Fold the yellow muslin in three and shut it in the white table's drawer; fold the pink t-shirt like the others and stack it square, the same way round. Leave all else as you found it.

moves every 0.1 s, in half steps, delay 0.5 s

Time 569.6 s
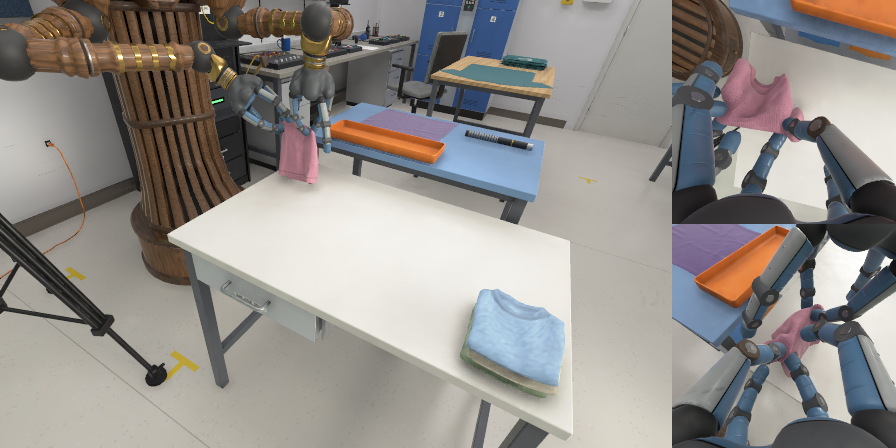C534 R460590511579561497458551425000t500490678i545500679m502510678r452500679e319541453 L482589499494599511587500549002t500511679i616500677m497489678r384500677e496527595

R485510478 L483510478
R485510478502500500500 L485510480
R485510480 L485508480
R485510478502500498500 L487508480
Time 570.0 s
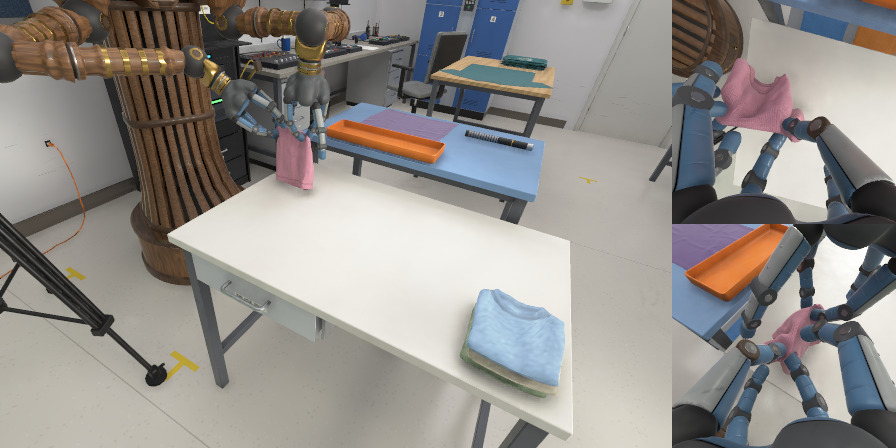C534 R457593505579561497458552425000t500490678i545500679m502510678r452500679e313542452 L479592493494599511587500549002t500511679i616500677m497489678r384500677e493527589

R487508482 L489508481
R490506485502500500500 L488506485
R493504491 L493504491
R495502495 L495502495
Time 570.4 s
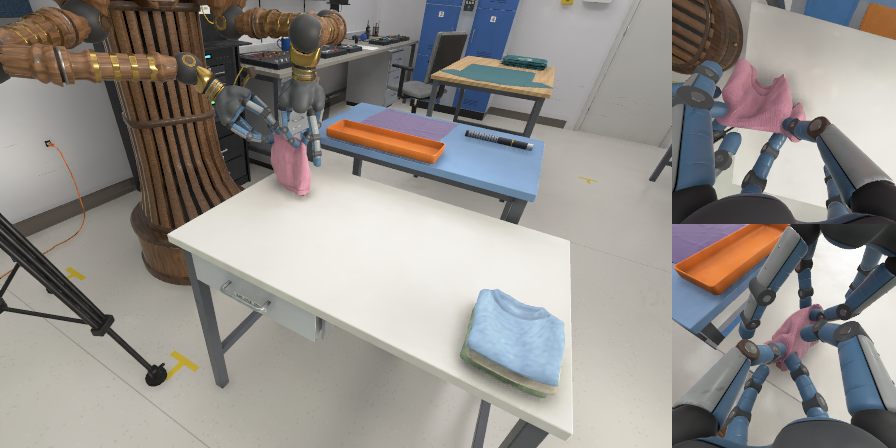C534 R454595500580560498458553426000t500490678i545500679m502510678r452500679e306543452 L476595488494599511587500549002t500511679i616500677m497489678r384500677e490529584

hold
hold
hold
hold
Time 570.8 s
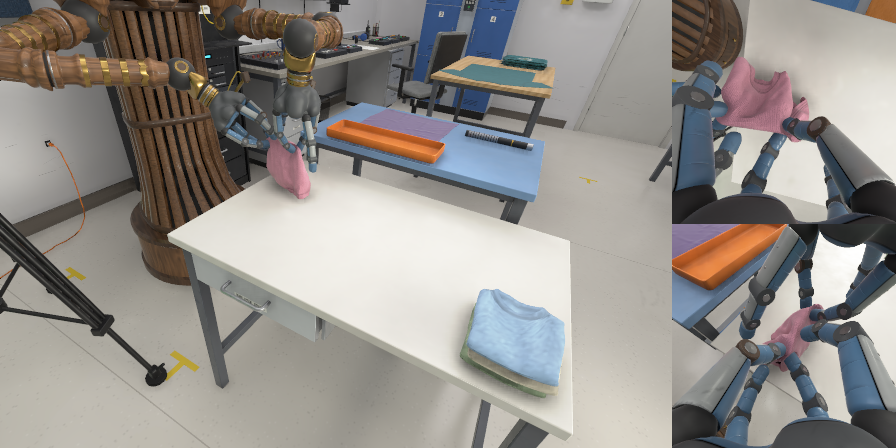C534 R451598495580559498459554427000t500490678i545500679m502510678r452500679e301544452 L473597483494599511587500549002t500511679i616500677m497489678r384500677e488530580

hold
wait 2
R498500500 L498502498
R495504497502500498500 L495504497
R493508491 L493508493
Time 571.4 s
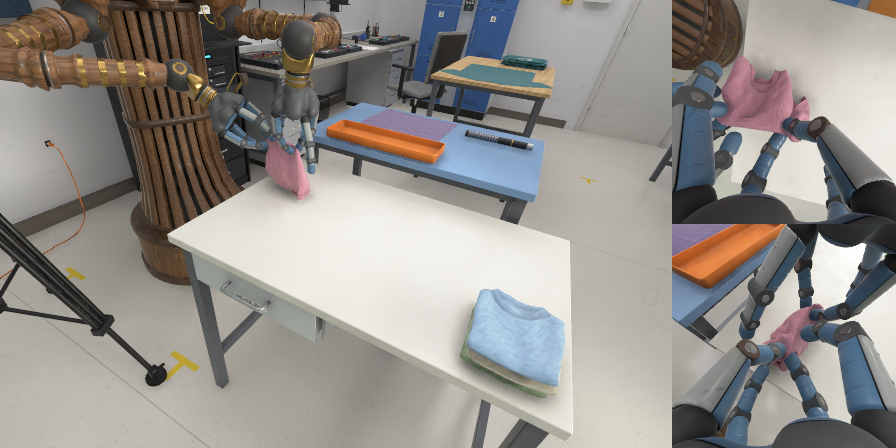C534 R450598494580559499459554427000t500490678i545500679m502510678r452500679e300544452 L472597482494599511587500549002t500511679i616500677m497489678r384500677e487530579

R490510487502500498500 L490510487502500498500
R490514485504500497500 L488514484
R487518482 L487516482502500498500
R485520480504500497500 L487518480
R485520480 L485518480500500498500
R485518480504500497500e482502502 L485520480501500496500
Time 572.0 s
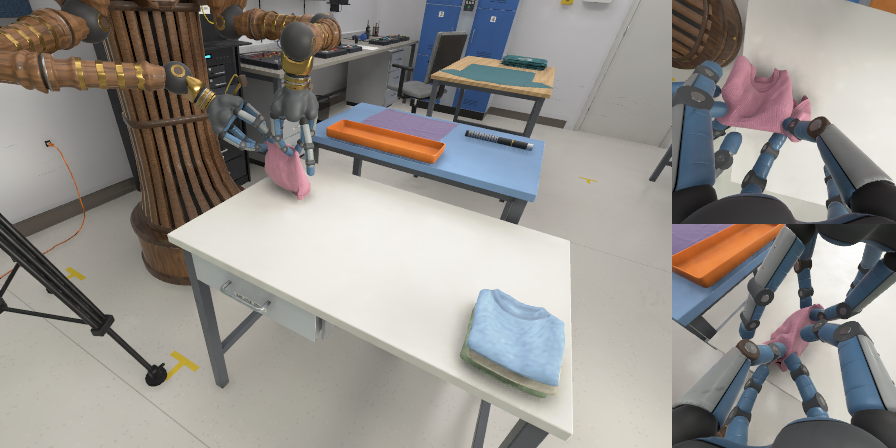C534 R450599493581559499459555427000t500490678i545500679m502510678r452500679e298546452 L472599481494599511587500549002t500511679i616500677m497489678r384500677e487531578

R485518480504500497500 L485520480
R485522480504500499500 L485520480502500498500
R485520480504500499500 L485520480501500496500e472504470
R485520480504500497500 L487520482
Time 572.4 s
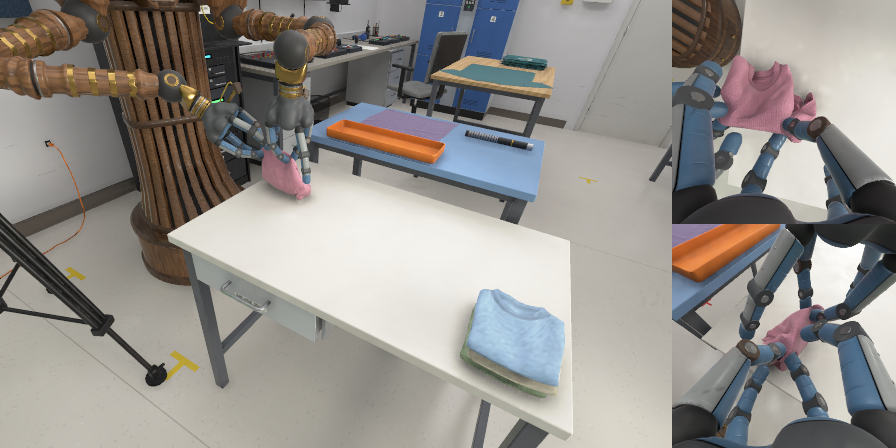C534 R447603488582558501460558429000t500490678i545500679m502510678r452500679e293549452 L469603476495599513587498549002t500511679i616500677m497489678r384500677e483533572

R485522482504500497500 L485518482499500496500
R487522482504500497500 L485522482501500496500
R485520480504500497500 L485520482
R481520478504500497500 L481518480501502496500
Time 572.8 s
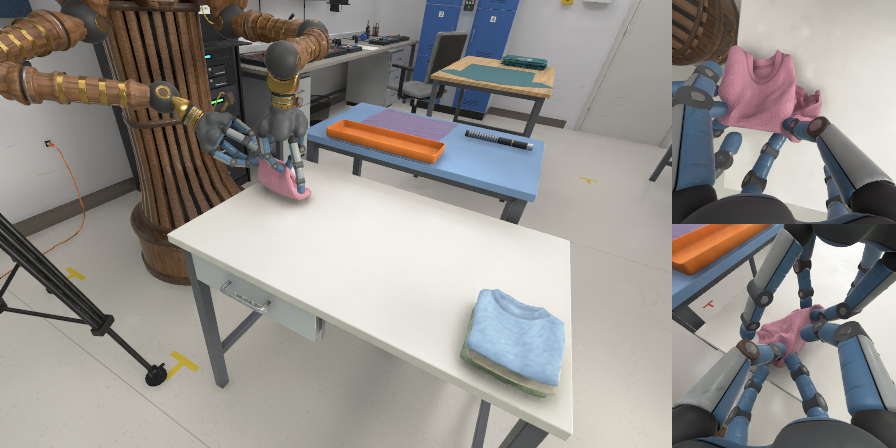C534 R444608483583556502461560431000t500490678i545500679m502510678r452500679e288550453 L466607471497599514587496549002t500511679i616500677m497489678r384500677e478536566

R481518476504500497500 L479516481
R478518475504500497500 L479516479499500496500
R478516475 L483516480501500496500
R481514476502502498500 L481516480501500496500
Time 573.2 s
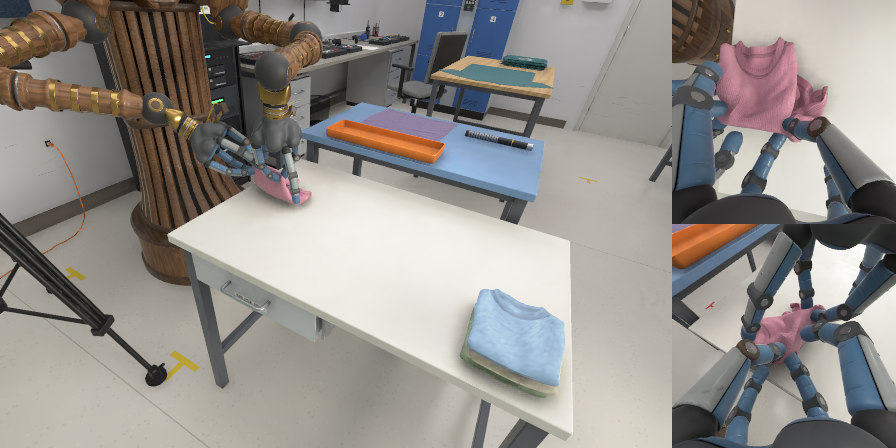C534 R442613479583555504462563432000t500490678i545500679m502510678r452500679e284552453 L464613467499599516587493550002t500511679i616500677m497489678r384500677e472537560

R481514476 L481514480499500496500
R483512478502500500500 L485510482499500496500
R485508480 L486506484
R488504489 L489504491500500498500t500487492
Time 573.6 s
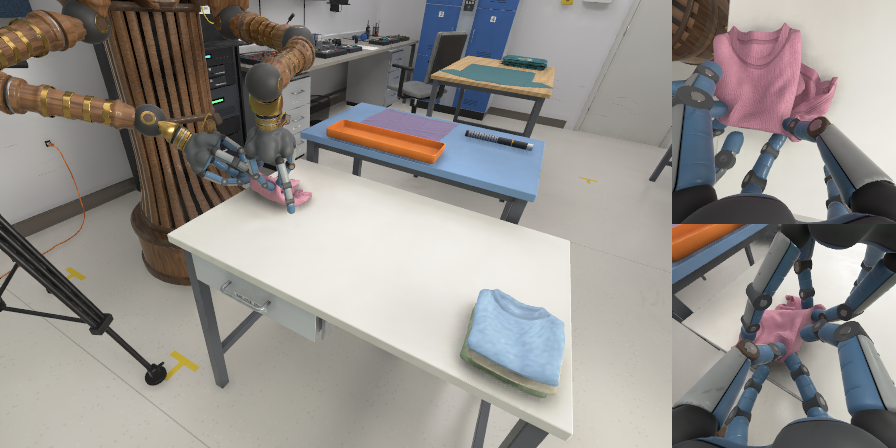C534 R439618474584553506463566434000t500490678i545500679m502510678r452500679e280551454 L460617462502599517587490549002t500511679i616500677m497489678r384500677e466539555

R493502495 L494504497
L498500500
R498498498
hold
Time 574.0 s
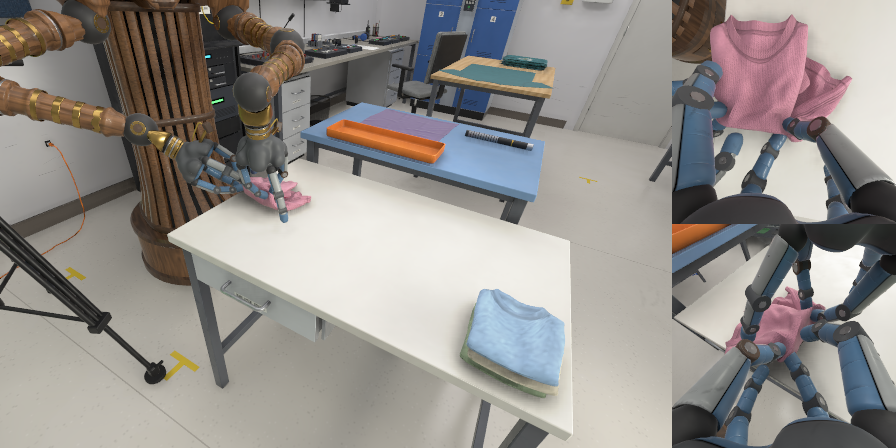C534 R435622469585553507464567435000t500490678i545500679m502510678r452500679e277550454 L456621457504598518587488549002t500511679i616500677m497489678r384500677e459541549

hold
hold
hold
hold
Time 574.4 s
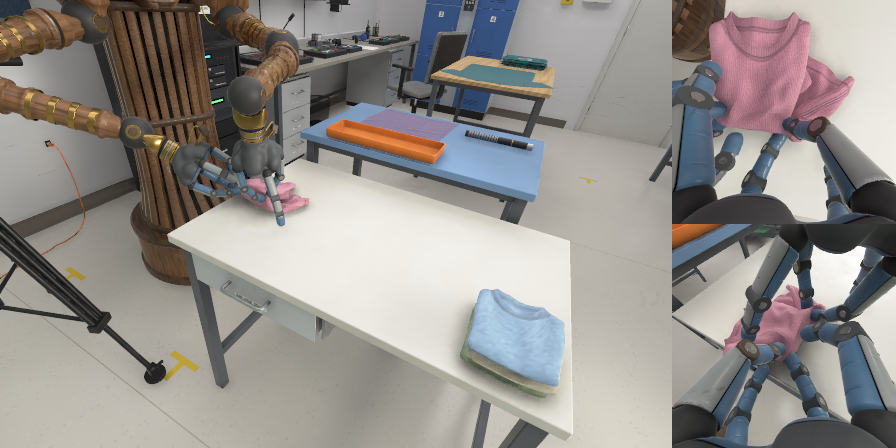C534 R433623467585553507464567435000t500490678i545500679m502510678r452500679e276548454 L455622455505598518586487549002t500511679i616500677m497489678r384500677e456542547

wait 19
L498498502
hold
hold
hold
hold
hold
hold
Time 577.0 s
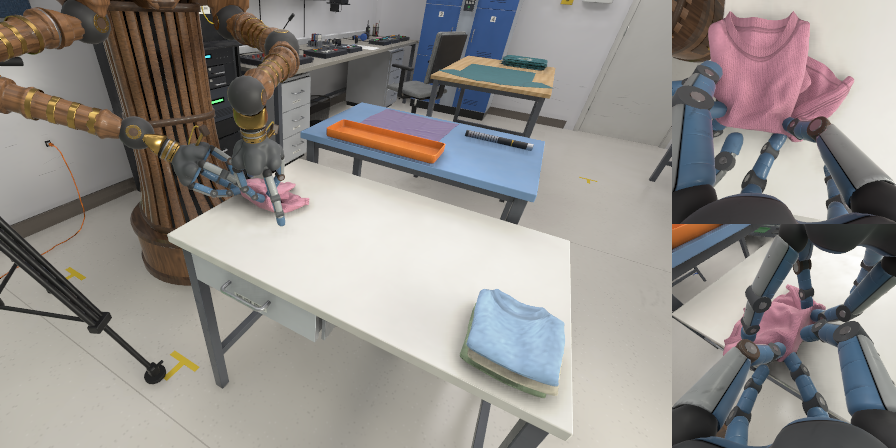C534 R434623467585553507464567435000t500490678i545500679m502510678r452500679e277548454 L455622455505598518586487549002t500511679i616500677m497489678r384500677e456542547

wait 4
Lt500491494i504500498m503512493r495500498
Lt500501497i516500491m503501497r483500491
Lt500510499i522500486m503491500r479500487
Lt500511500i521500486m503488502r477500484
Lt500511501i514500490m502487503r484500488
Lt500504501i509500494m501494502
Li505500496m500498500
Lt500499500
Li501500499
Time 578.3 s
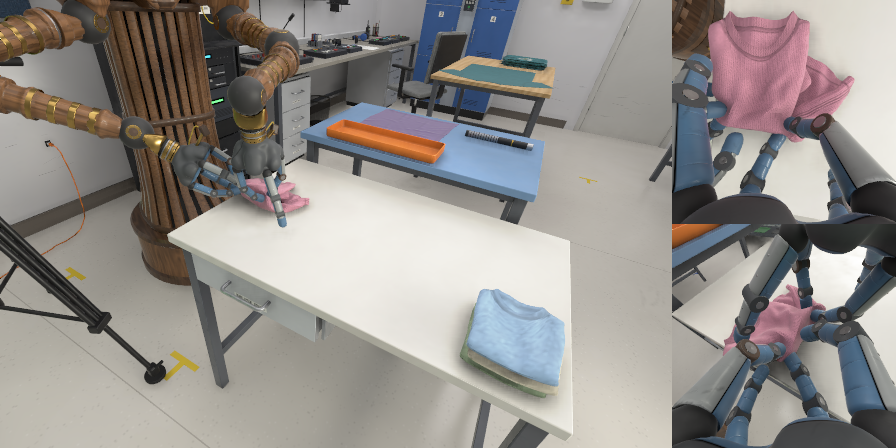C534 R434623467585553507464567435000t500490678i545500679m502510678r452500679e277548454 L455622455505598518586487549007t500514678i629500670m499487676r370500669e456542547

Li503500497
hold
hold
L498494502
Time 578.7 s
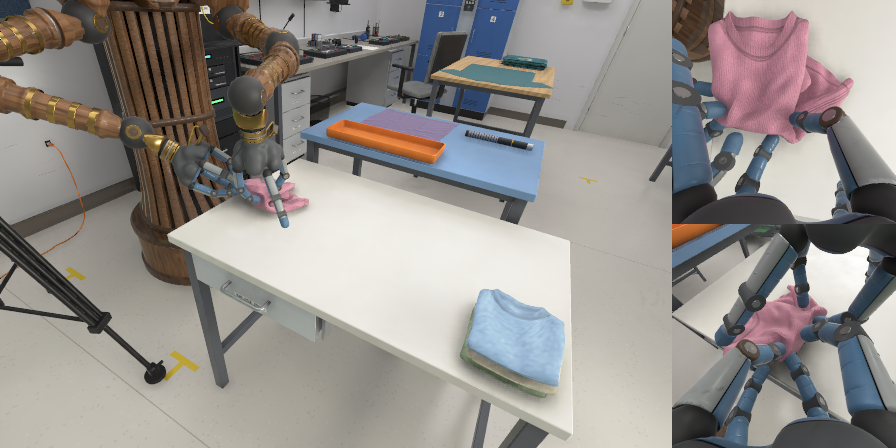C534 R434623467585553507464567435000t500490678i545500679m502510678r452500679e276548454 L455622455505598518586487549028t500524679i645500659m500477679r355500658e456542547

L498490502i504500496
L500484502
L500476500e486486490
L502470498
L504466497
L508468501498500500500
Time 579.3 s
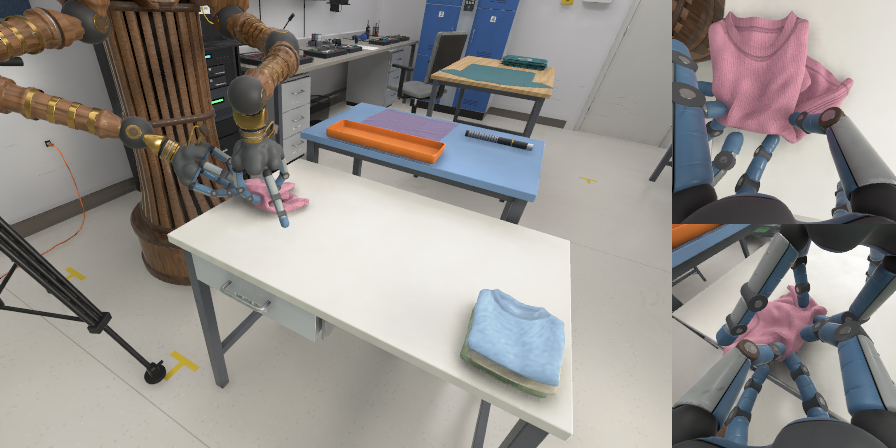C534 R434623467585553507464567435000t500490678i545500679m502510678r452500679e276548454 L455621455505598518586487549027t500523679i643500660m500477679r354500658e456542547

L514468502494498501500
L521470503492494501500
L527472504490494501500
L533474506488494504500
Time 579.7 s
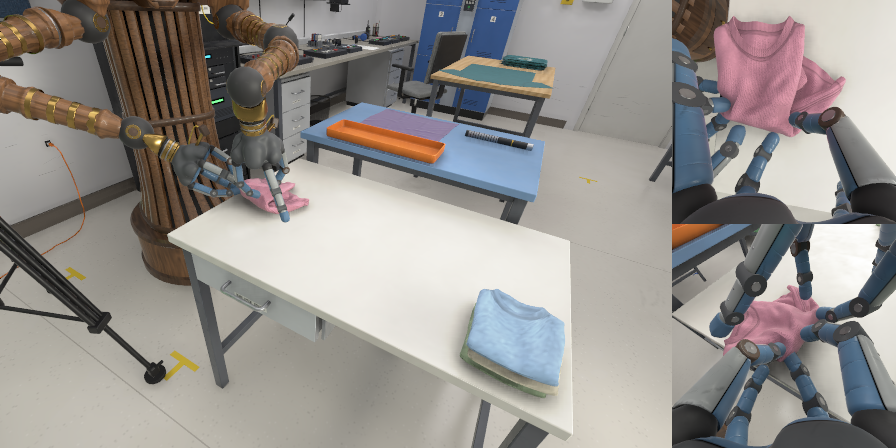C534 R434623467585553507464567435000t500490678i545500679m502510678r452500679e276548454 L455616454505598518586487549027t500523679i643500660m500477679r354500658e455539546

L538476509488494504500
L540478511490494503500
Re508494497 L542478510490494503500e527492523
L542478510490494501500e526492525
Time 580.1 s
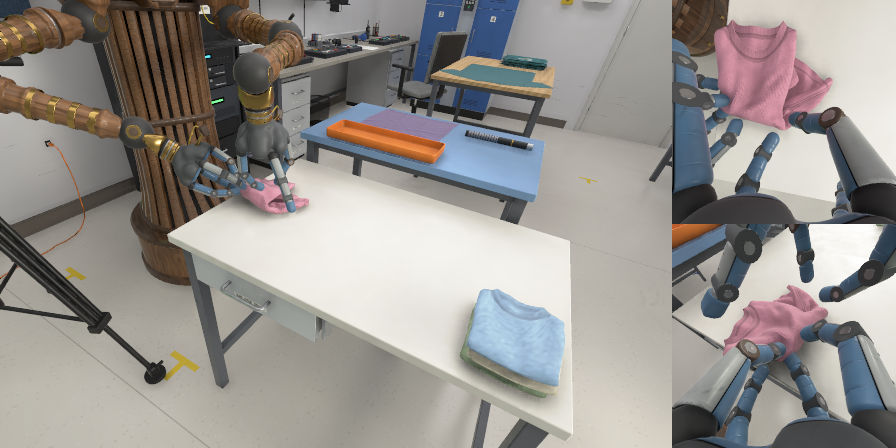C534 R434623467585553507464567435000t500490678i545500679m502510678r452500679e277548454 L459610454504599514585490551027t500523679i643500660m500477679r354500658e459536548

R498496500 L538478511490494501500e523496519
L536480511494494503500e512494513
L536484513498494500500e507498505
L534480512500496500500
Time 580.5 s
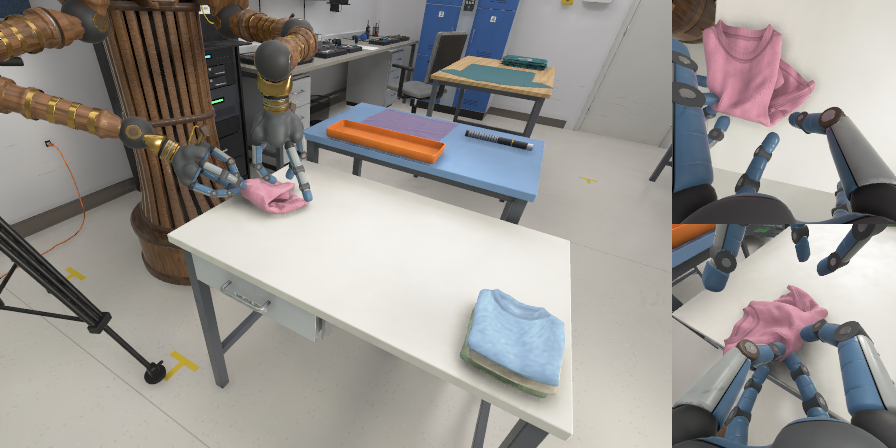C534 R434623467585553507464567435000t500490678i545500679m502510678r452500679e276548454 L468605455501600506583496556027t500523679i643500660m500477679r354500658e467534555

L532482514500496500500
L532488516500494500500
L530486514500494500500
L524486511500496500500
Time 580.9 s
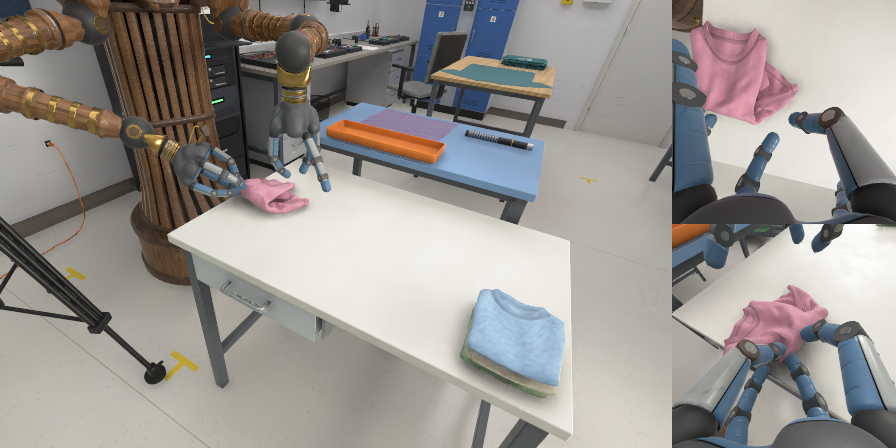C534 R434623467585553507464567435000t500490678i545500679m502510678r452500679e277548454 L477602457500600500580500560027t500523679i643500660m500477679r354500658e473531561

L520488511500496498500
L515492510
L509494505
L502496502
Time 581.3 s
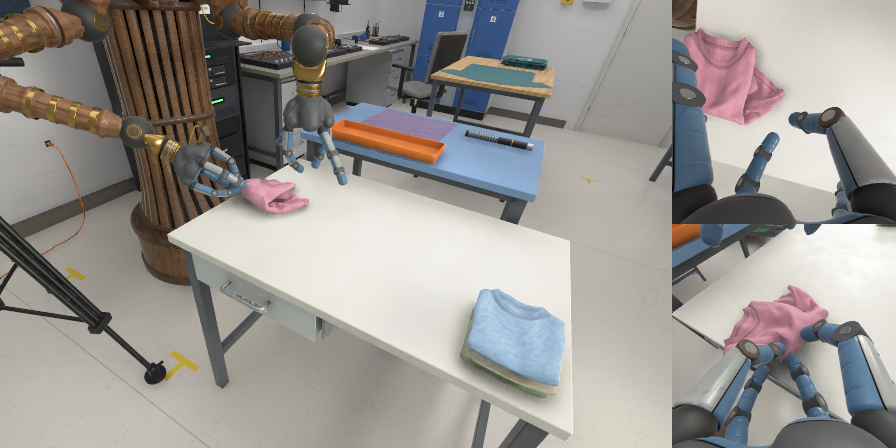C534 R434623467585553507464567435000t500490678i545500679m502510678r452500679e277547454 L485598459500600500578500563027t500523679i643500660m500477679r354500658e476530564

hold
hold
hold
L496496503
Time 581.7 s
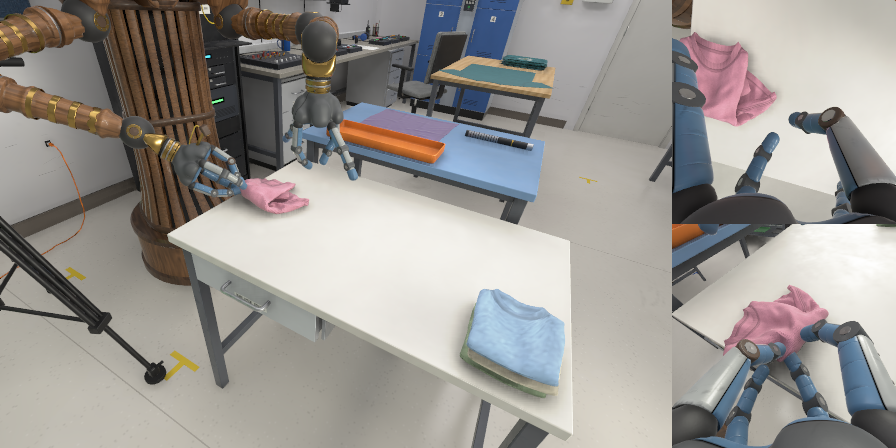C534 R434623467585553507464567435000t500490678i545500679m502510678r452500679e277547454 L490597461500600500576500565027t500523679i643500660m500477679r354500658e477530565

Lt500502500m500498500
L496498503500504500500
L494502503500508500500t500501500
L492504501500514500500
L492506501500522500500e490502489
L490510503500528500500
L490510503500532500500
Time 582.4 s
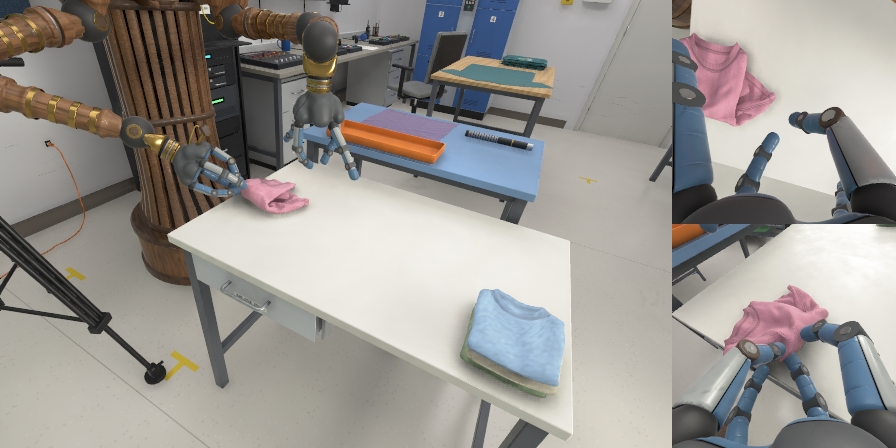C534 R434623467585553507464567435000t500490678i545500679m502510678r452500679e277547454 L490597461500600500576500565028t500524679i643500660m500476678r354500658e477529565

L490512501500534500500
L490514501500534500500
L490516501500532500500
L490514503500532498500
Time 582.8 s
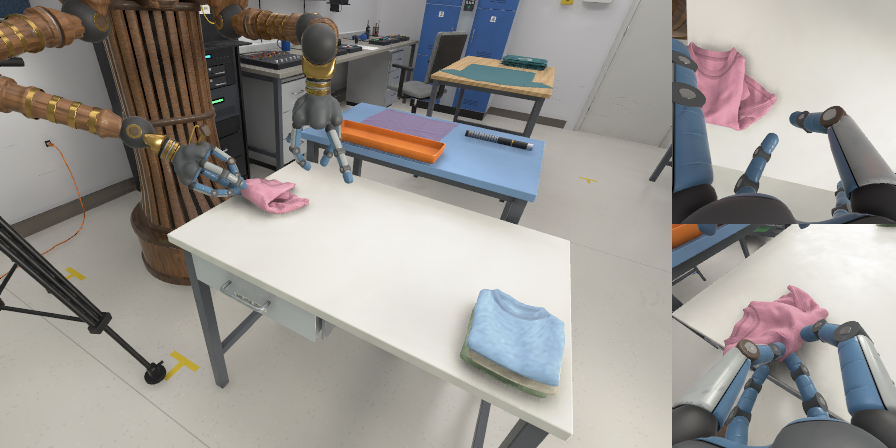C534 R434623467585553507464567435000t500490678i545500679m502510678r452500679e277547454 L489598461500600500583500555030t500525679i643500660m500475679r354500658e477530565

L488514504500534498500
L488514504500534500500e497510494
L490516503500534500500e495510495
L490516503500534500500e495508495
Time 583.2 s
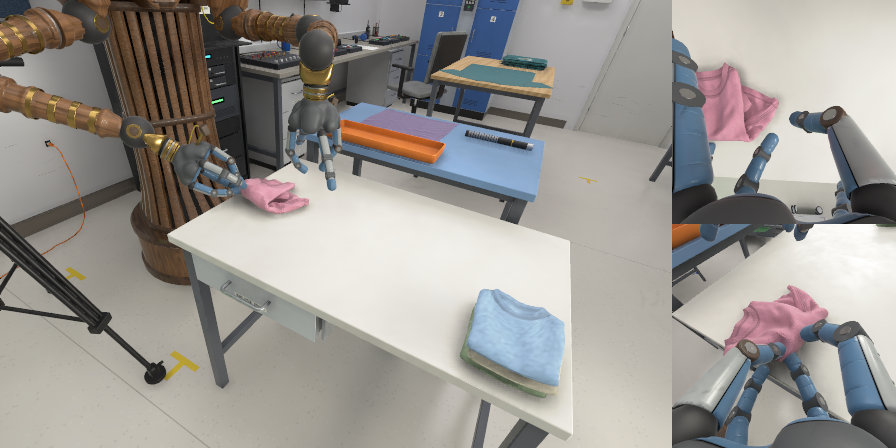C534 R434622467585553507464567435000t500490678i545500679m502510678r452500679e277548454 L487601461500600500595500532030t500525679i643500660m500475679r354500658e477532566

L490518503500534500500
L490516503500534500500
L488518504500532500500
L488518504498532500500
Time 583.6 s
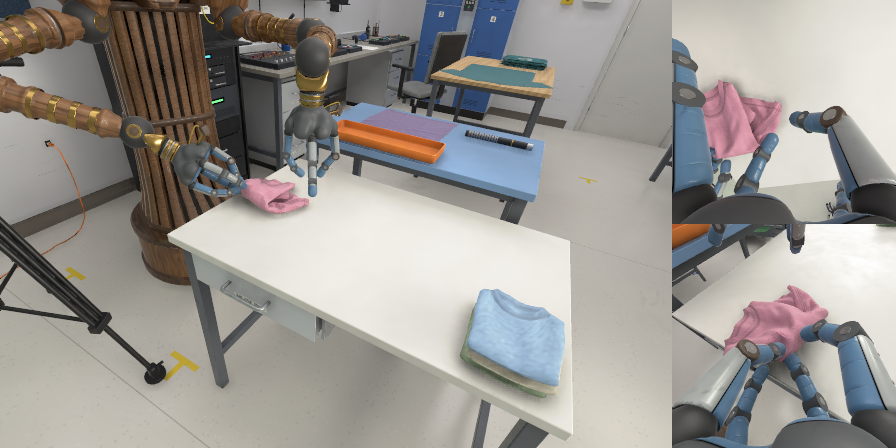C534 R434622467585553507464567435000t500490678i545500679m502510678r452500679e277547454 L486605462500600500600500506030t500525679i643500660m500475679r354500658e478534566

L488518504498534500500
L490518503500534500500
L488518504500532500500
L488518504500530500500e495508497
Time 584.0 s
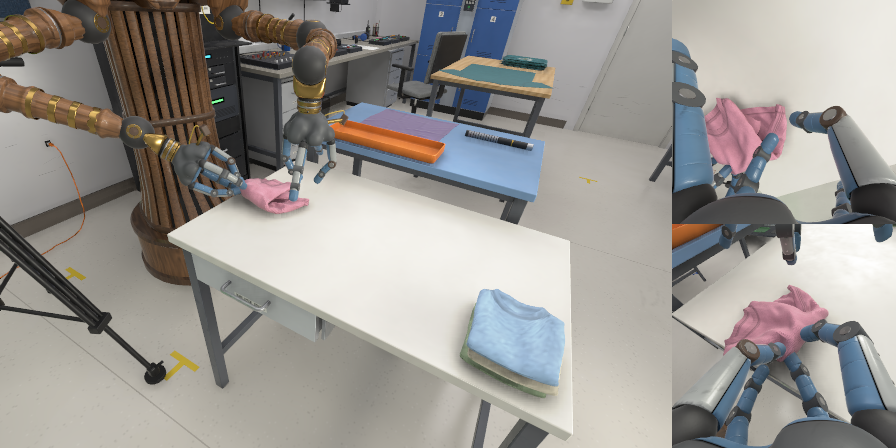C534 R434622467585553507464567435000t500490678i545500679m502510678r452500679e277548454 L484610462500600501598500479030t500525679i643500660m500475679r354500658e478536567

L490516503500526500500
L492510503500522498500
L492506503500514500500
L494504503500508500500
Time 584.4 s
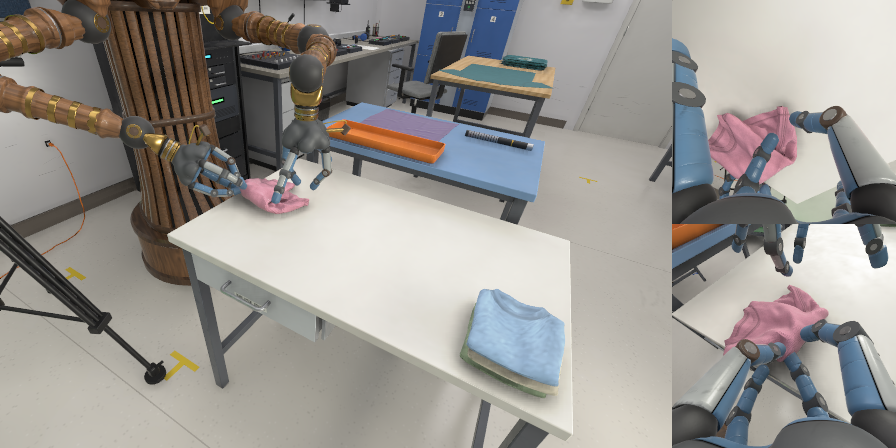C534 R434622467585553507464567435000t500490678i545500679m502510678r452500679e277548454 L482614463500600500589500454030t500525679i643500660m500475679r354500658e479539567

hold
hold
hold
L496498501
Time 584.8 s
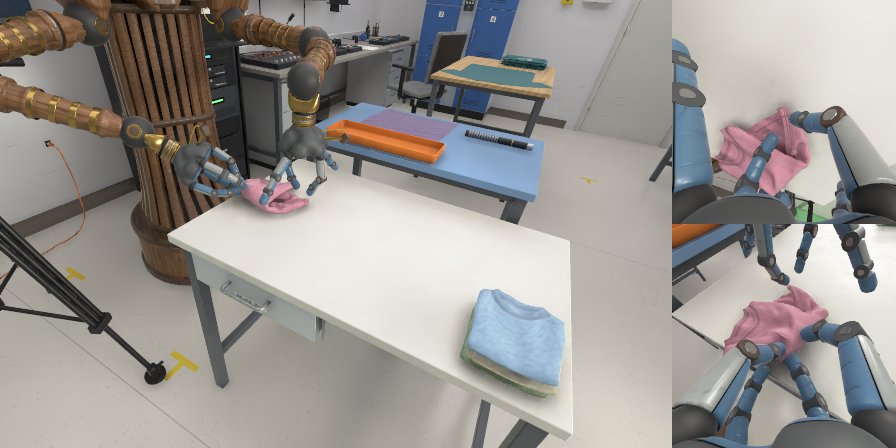C534 R434623467585553507463567435000t500490678i545500679m502510678r452500679e277548454 L481618463500600500577500437030t500525679i643500660m500475679r354500658e479540568

hold
L494498499
hold
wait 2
L498500502
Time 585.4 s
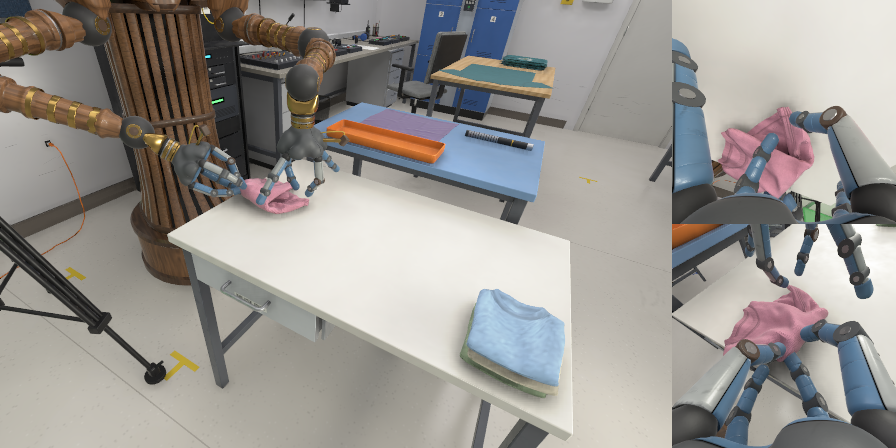C534 R434622467585553507464567435000t500490678i545500679m502510678r452500679e277548454 L480619463500600500575500434030t500525679i643500660m500475679r354500658e479541568

L498504502
L498510500
L498514500
L498516500
L500516500
